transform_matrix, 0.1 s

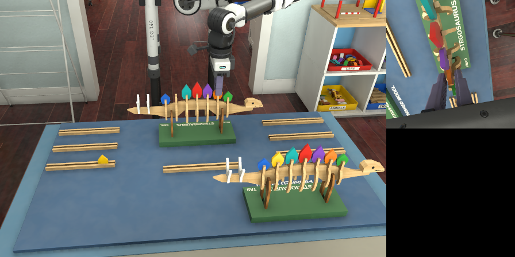R 618 64 194, 0 0 -100, -100 0 0, 15. Base. Camera 1569 -99 739, -81 7 -59, 8 100 1
matrix: 0.003 -1.000 0.003 0.618 -1.000 -0.003 0.000 0.064 0.000 -0.003 -1.000 0.194; gripper: 0.015
base: 0.000 0.000 0.000

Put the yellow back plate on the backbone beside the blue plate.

matrix: 0.003 -1.000 0.004 0.619 -1.000 -0.003 0.000 0.062 0.000 -0.004 -1.000 0.223
